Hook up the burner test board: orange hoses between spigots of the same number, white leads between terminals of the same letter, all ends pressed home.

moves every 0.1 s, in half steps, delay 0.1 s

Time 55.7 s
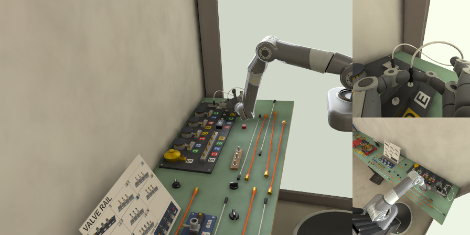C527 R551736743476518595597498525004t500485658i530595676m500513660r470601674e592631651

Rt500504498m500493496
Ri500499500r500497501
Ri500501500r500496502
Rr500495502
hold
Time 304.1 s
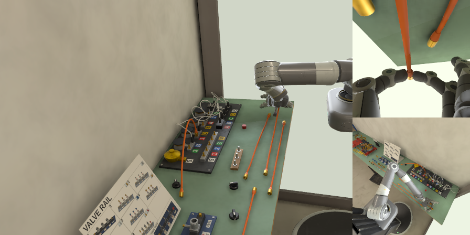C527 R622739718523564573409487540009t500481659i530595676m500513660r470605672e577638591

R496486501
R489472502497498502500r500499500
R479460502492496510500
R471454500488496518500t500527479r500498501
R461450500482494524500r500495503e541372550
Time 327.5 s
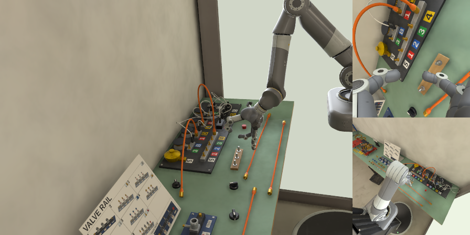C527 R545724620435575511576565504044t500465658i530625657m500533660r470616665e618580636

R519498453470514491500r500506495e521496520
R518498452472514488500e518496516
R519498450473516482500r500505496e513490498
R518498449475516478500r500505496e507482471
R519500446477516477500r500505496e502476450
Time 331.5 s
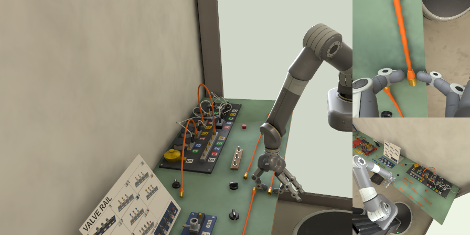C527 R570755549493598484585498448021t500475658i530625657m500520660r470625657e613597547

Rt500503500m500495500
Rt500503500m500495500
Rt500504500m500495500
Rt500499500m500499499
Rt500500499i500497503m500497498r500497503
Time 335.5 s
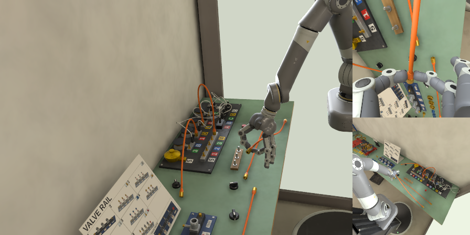C527 R553714571458591500573534441009t500481657i530594677m500513661r470595676e632567581

R489496512517500500500t500520487i500495502m500466473r500493503e488504511
R489498512517500500500t500517490i500491503m500470478r500491504
R486498515517500500500t500513493i500493503m500475483r500492503
R475498527529498500500t500511494i500498501m500479486r500498501
R463496538545494498500i500504499r500503499
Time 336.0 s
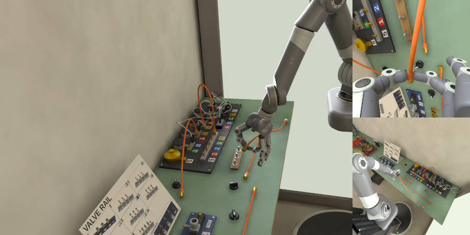C527 R549713577458589517574545449009t500481657i530587680m500513661r470587679e628568581

R455498540551490497500t500513493i500506498m500475483r500506498
R452498543551488497500t500516490i500506498m500472479r500506498
R454498546550484495500t500519488i500504498m500468475r500504498
R456498545549480491500t500521486m500465471
R454498546547476487500t500523484m500462467
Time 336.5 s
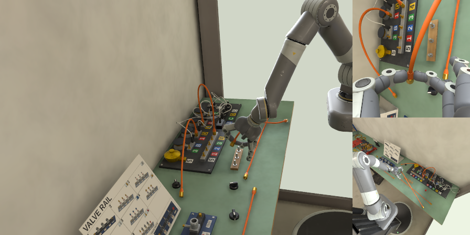C527 R536713590458575551581556485009t500481657i530593677m500513661r470593677e617578572

R453500549544474487500t500524483m500461465r500501499
R454500550541472486500
R453502549540468485500
R452506550536466482500
R451510553534466479500
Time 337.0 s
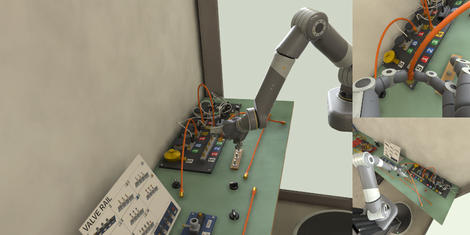C527 R523713603451559564587541529009t500481657i530594677m500513661r470594676e607588569

R451512555530464477500
R449516557526462475500
R445518562524462474500
R440518565518460473500
R440524568511460480500
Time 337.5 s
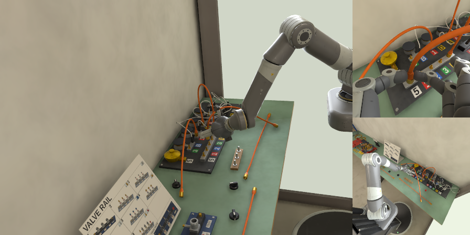C527 R507717619443557559576509565009t500481657i530594677m500513661r470594676e599594577

R439528570504462488500
R442536568500468493500
R445540564499476498500
R452544554499486498500
R465544541
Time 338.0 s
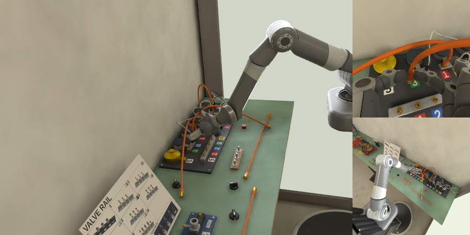C527 R491728637433559545557502582009t500481657i530594677m500513661r470594676e589603594

R476540526498498501500
R486534515
R494522509
hold
hold
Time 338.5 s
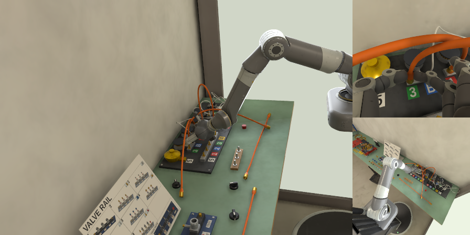C527 R487735641432559544557503582009t500481657i530594677m500513661r470594676e585611599

hold
hold
Rt500524484i500516492r500515493
Ri500525485r500523486
Ri500524484r500524485
Ri500520485r500519486
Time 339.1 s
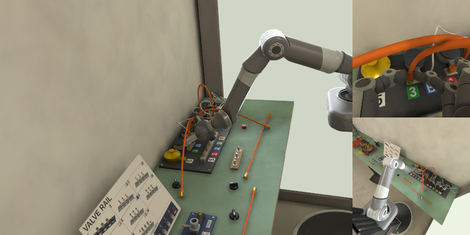C527 R487735641432559544557504582009t500481657i530611668m500513661r470610668e585611599

Rr500512491
Rr500507494
Ri500502498
hold
hold
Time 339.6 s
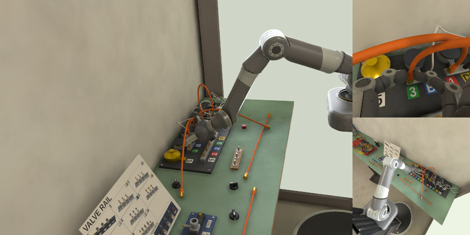C527 R487735641432559544557503582009t500481657i530626656m500513661r470625657e585611599

R497506502515500504500
R492512503527498511500
R493514500520498508500
R497508502
R499506503
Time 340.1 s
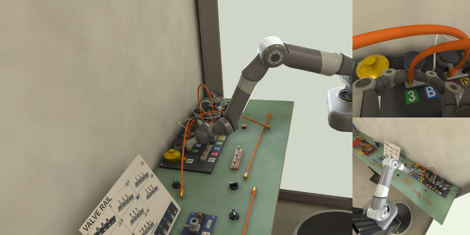C527 R486737642429549550556495583009t500481657i530626655m500513661r470624658e582618594

R498508501
R498510501
R498510501
R500510500
R502512499
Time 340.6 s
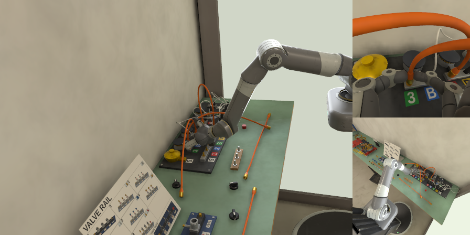C527 R485740642429549551556496583009t500481657i530626655m500513661r470624658e581620594

R502514499
R502516499
R503522501
R501522502
R503522501
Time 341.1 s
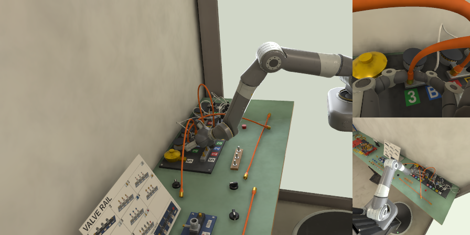C527 R485742642429549551556496583009t500481657i530626655m500513661r470624658e580622594

R503530501
R503534501
R503534501
R503536501
R503542501
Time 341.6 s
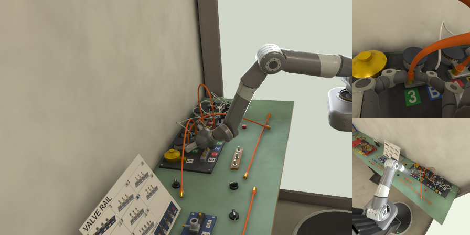C527 R485743642428548550556496583009t500482657i530626655m500514660r470624658e580624595

hold
R504542499499502496500
hold
hold
R503530501
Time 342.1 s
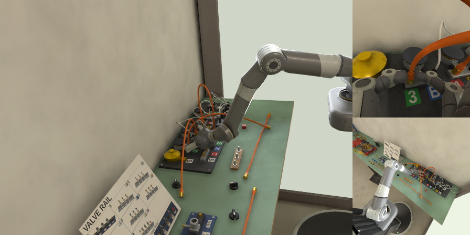C527 R485744642428548551556497583009t500482656i530626655m500514660r470624658e580624595

R503516501
R501506502
R499496503
hold
R498496501
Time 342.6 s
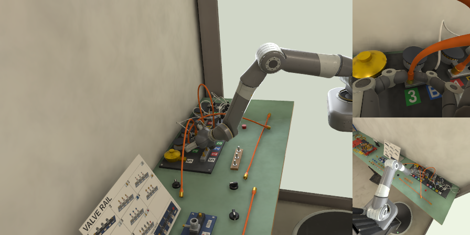C527 R485743642429550550556496583009t500481657i530626655m500513660r470624658e580623595

hold
hold
R498498501t500513493m500477485r500501499
R498502501t500501500m500499500r500501500
Rt500498500m500501500
R498500501t500497500m500502500
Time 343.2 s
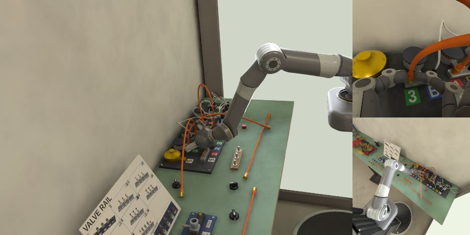C527 R485743642429549551556496582010t500481657i530626655m500514661r470623658e580623594

R505492497t500496500m500502500r500500501
R517480489t500492500m500508499
R530468477t500485500i500499501m500518499r500501500
R542460469t500488500m500516499
R558456461m500510500
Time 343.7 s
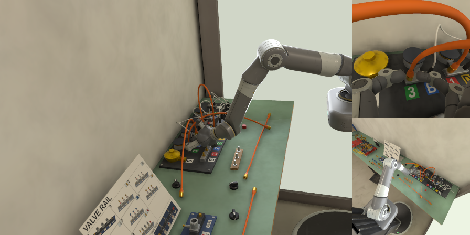C527 R490738639429549551556496583033t500470657i530626656m500527660r470623659e584614592

R572456449t500497501i500499501m500503500
R582464439t500499501
R590472436501498497500
R595470445501494487500
R598464460499488477500
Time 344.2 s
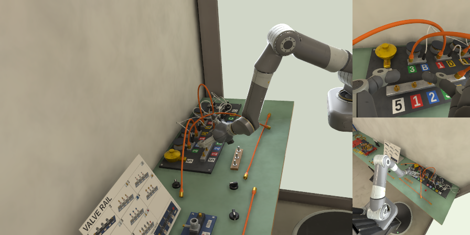C527 R512728623429551549554494584044t500465658i530625657m500533660r470624657e595597584

R600456480499484470500
R599450503497480468500
R595450530496478466500
R590456555497478463500
R584464571496476462500
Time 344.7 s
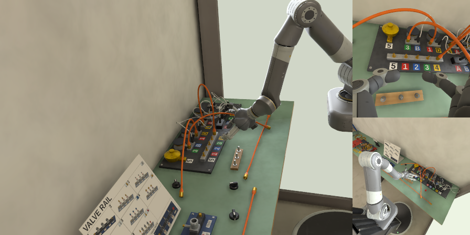C527 R539715623439570537535483592044t500465658i530625657m500533660r470624657e618572594

R580470579495474460500
R579478584495474460500
R580486586495472460500
R580494586495474460500
R579498587495474460500
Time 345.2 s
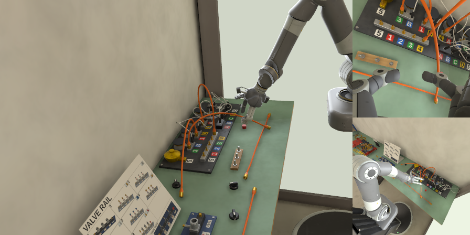C527 R561709644460589521504479598044t500465658i530625657m500533660r470624657e636563608

R580504586496474462500
R579512584496474462500
R573530579495476465500
R566550571495478467500
R555562559495482475500
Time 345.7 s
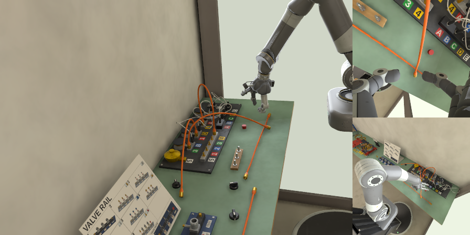C527 R583714666489599510473487596044t500465658i530625657m500533660r470624657e632567621

R542560547496486481500
R532548534497490485500
R523534523498492489500
R511518512
R504506502502500499500
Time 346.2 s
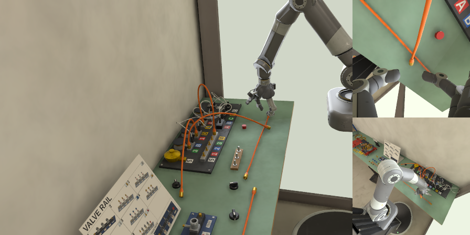C527 R593727676503600505461496592044t500465658i530625657m500533660r470624657e623575631

hold
hold
R501532504502502499500t500506500m500496500
R503564508501506497500t500507500m500495500
R501578509501508497500m500495500
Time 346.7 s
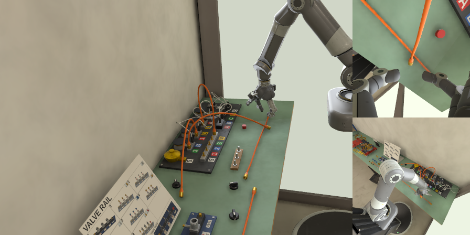C527 R593732676504600506463496593040t500467658i530625657m500531660r470624657e618579633

R503574508502506499500t500504500m500495500
R505564504t500503500m500495500
R502550503m500495500
R501534502t500503500m500495500
R501520502t500503500m500495500
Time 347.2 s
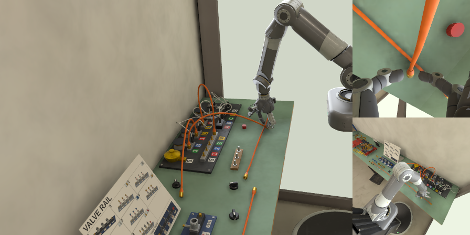C527 R594750678506600507466496594027t500473658i530625657m500523660r470625657e610591641

Rt500504500m500495500
R500500500m500495500
Rt500504499m500495500
Rt500504499m500495500
Rt500504499m500495500
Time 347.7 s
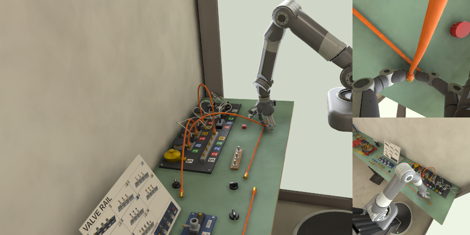C527 R594752678505600507466495594015t500478658i530625657m500516660r470625657e609591641

Rt500504500m500495500
Rt500500499i500499501m500498498r500499501
Rt500502498i500495505m500495496r500495504
Rt500503497i500493506m500493495r500493506
Ri500493506r500492506
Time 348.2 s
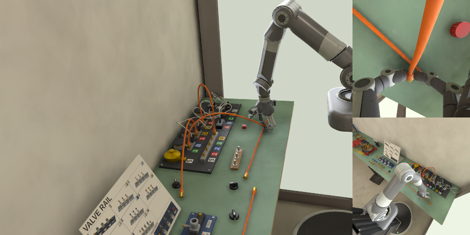C527 R594751678505600507466495594012t500479658i530622659m500514659r470622659e609591641

Rt500505498i500492506m500493497r500492506
Ri500492506r500492506
Rt500507497i500492506m500489495r500492505
R500490500t500515492i500493504m500477486r500492505
R500476500t500523485m500466474r500492505
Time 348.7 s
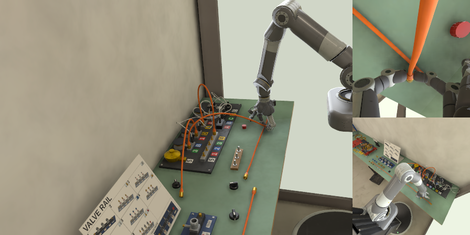C527 R594751678505600507466495594010t500479657i530611668m500513659r470610668e610591641

R498462497500502500500t500524484i500495503m500465472r500493504
R494452492501504504500t500523486i500492505m500467476r500492505
R478448479503512512500t500519488i500492505m500471480r500491504
R465450466506522520500t500516490i500491504m500475484r500491504
R453454452507530524500t500514492i500494503m500477486r500491504
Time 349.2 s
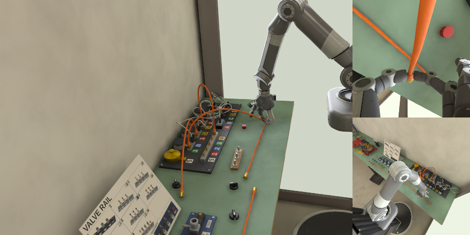C527 R590739675499600509473491596009t500480658i530600674m500513660r470598675e617580633

R445460443506534530500t500517490i500496502m500474483
R442468443506536534500t500519488i500496501m500470479r500499501
R443472445506536534500t500522486i500499500m500467475
R442476443505538533500t500519488i500499500m500470479
R441482441504538534500t500522486m500467475
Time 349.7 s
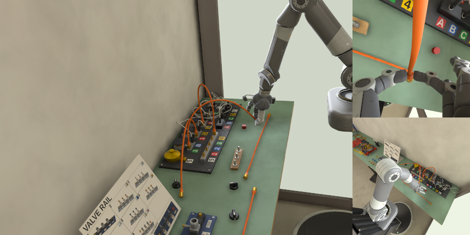C527 R575729660474595520511483598009t500480658i530594677m500513660r470593677e624572625

R438484441504538531500t500524483m500464471r500501499
R438484441506540530500t500526481m500461467
R436486437509542528500
R437486439510544525500
R436486442511544524500e454524432
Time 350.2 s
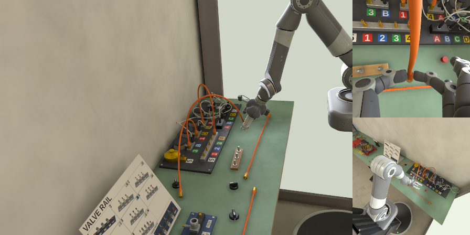C527 R557725644460583539552486584009t500481658i530594677m500513660r470594676e616575613

R432484447511542524500e454530432
R425488469513542523500e448540438
R419492495514542524500
R419504534514542524500
R423512562513536523500
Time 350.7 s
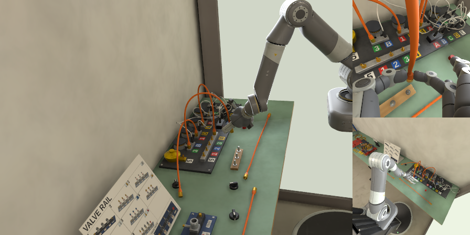C527 R537721636464569563584494554009t500481658i530594677m500513660r470594676e601587599

R432522568507520514500
R440528558503506505500
R452534547
R466536535
R480532521
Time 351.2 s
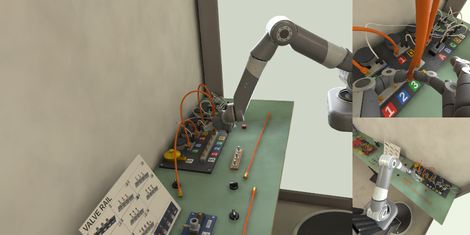C527 R520729652469562572591498541009t500481658i530594677m500513660r470594676e590601602

R492526510
R499514503t500525482m500463468
R501504502t500522485i500496502m500466473r500496502
Rt500519487i500492503m500470478r500492503
Rt500516490m500475483r500492503
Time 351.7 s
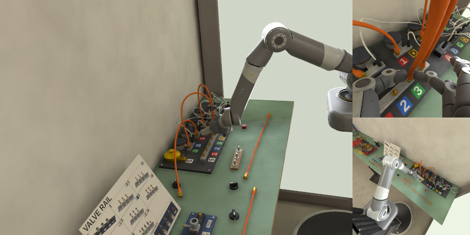C527 R518734654468562571591499542009t500481658i530592677m500513660r470592677e588604603

R498500501t500513492i500496501m500479487r500497501
R498506504i500502499r500503499
R496510508502500499500i500505498r500505498
R496510508
R497508502i500505498r500504499
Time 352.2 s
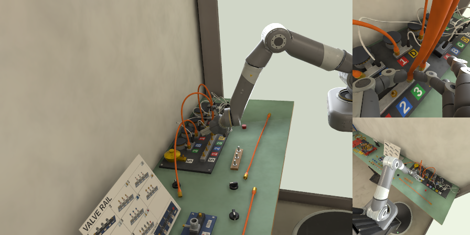C527 R518735655468562572591498542009t500480658i530590678m500513661r470590678e587606603

R500506500
R501508502
R499510503
R498510501
R500510500
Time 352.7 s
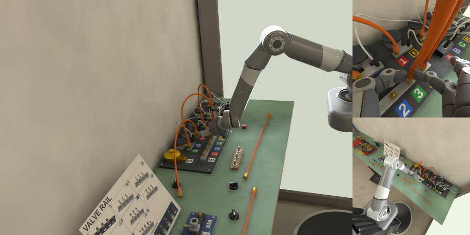C527 R517737656468562572591498542009t500480658i530593677m500513661r470594677e586608603

R502512499e495510506
R500514500
R500518500t500514492i500501500m500477485r500501499
R502520499t500517490m500474482
R500520500t500519488m500470478
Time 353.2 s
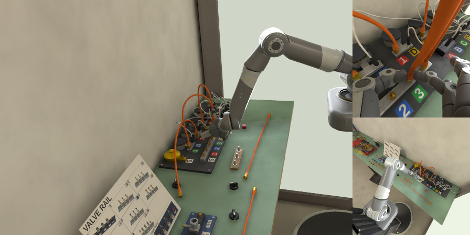C527 R517740656468562572591498542009t500480658i530594676m500513660r470594677e585610604

R502524499t500522486m500467474
R502528499t500524484m500464471
R501532497t500526482m500461467
R502538496
R503536498m500461468
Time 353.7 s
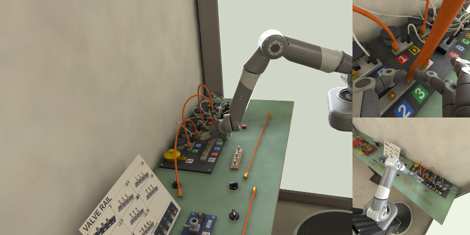C527 R517742656468561572591499542009t500481657i530595676m500514660r470595676e584612603

R502540499
R502542499
hold
hold
R502528499
R502516499
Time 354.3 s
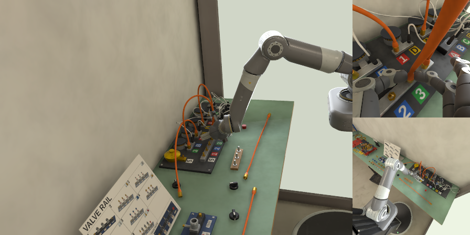C527 R517742656467561572591499542009t500481657i530595676m500514660r470595676e584612603

R500506500
R500496500
R498494501
hold
hold
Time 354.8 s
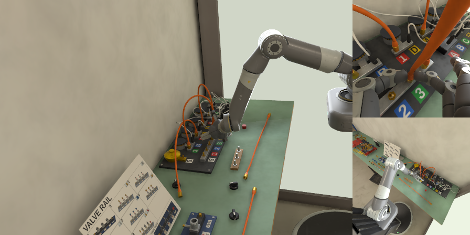C527 R517742656468562572591498542009t500481658i530595676m500514660r470595676e585611603

R498498501t500514492m500477486
R498502501t500499500m500499500
Rt500498500m500501500
R500500500t500497500m500502500
R504492492t500496500m500503500
R510482479t500493500i500509496m500508500r500509496
